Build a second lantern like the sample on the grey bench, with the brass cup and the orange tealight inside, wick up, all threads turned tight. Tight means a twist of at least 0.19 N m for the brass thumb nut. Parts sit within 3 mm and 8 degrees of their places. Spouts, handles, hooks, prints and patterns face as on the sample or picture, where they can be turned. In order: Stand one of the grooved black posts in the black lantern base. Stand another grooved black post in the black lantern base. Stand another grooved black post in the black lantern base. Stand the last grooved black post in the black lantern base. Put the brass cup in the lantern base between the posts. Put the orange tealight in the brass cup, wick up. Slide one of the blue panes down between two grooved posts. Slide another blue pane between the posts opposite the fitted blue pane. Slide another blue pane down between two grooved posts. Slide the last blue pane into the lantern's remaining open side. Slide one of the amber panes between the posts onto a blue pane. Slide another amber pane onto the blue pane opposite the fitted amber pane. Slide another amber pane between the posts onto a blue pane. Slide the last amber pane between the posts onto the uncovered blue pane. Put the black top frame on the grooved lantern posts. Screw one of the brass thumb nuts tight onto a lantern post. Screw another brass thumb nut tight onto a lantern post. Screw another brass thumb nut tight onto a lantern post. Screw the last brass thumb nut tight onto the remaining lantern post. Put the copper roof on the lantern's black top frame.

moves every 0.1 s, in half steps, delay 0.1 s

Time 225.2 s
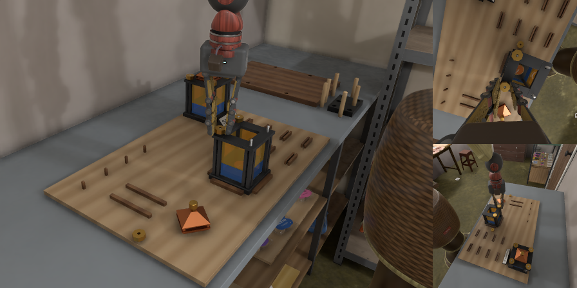C530 R510599441500600500593500462023e577449430

R503496500500610500500
R503496500500612500500
R503496500500612500500
R503496500500604500510
R503496500500570500500
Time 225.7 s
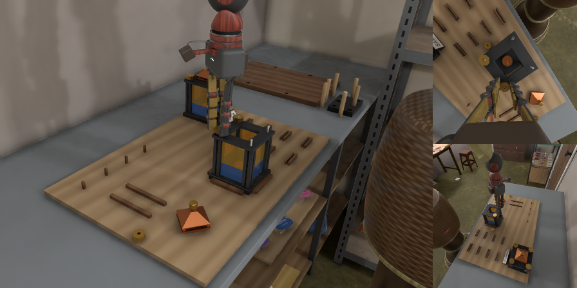C530 R510599441500600500522500402023e576449430

R503496500500532500500
hold
R504496499500502500500
hold
hold
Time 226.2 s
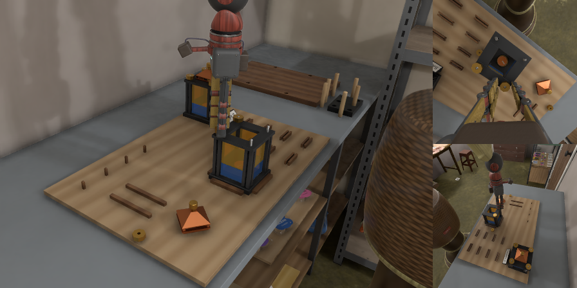C530 R510599441500600500507500400033e577449430

hold
hold
R503498500500456500500
R503498500500412500500
R503496500500390500500
R503496500500390500500
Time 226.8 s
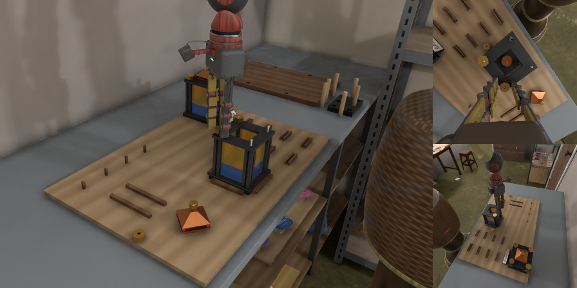C530 R510599441500600500553500415033e576449430

R503496500500390500500
R503496500500390500500
R503496500500390500500
R503496500500390500500
R503496500500390500500
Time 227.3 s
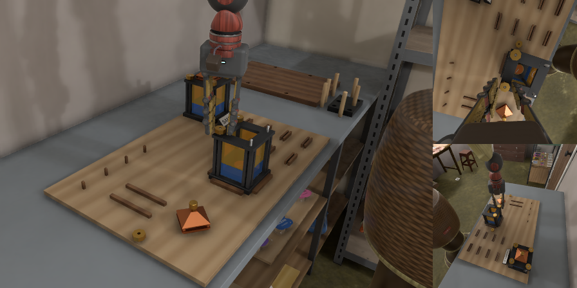C530 R510599441500600501600500496033e576449429

R503496500500390500500
R503496500500388500500
R504498499499388498500
R503498500499390498500
R503496500500390500500
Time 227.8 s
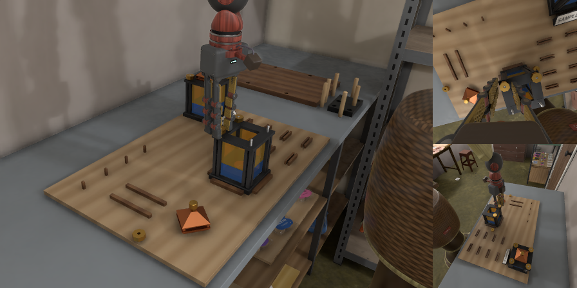C530 R510599441501600501559499581033e576449430

R503496500498390501500
R504496499498390501500
R503496500500390500500
R503496500500390500500
R503496500500390500500
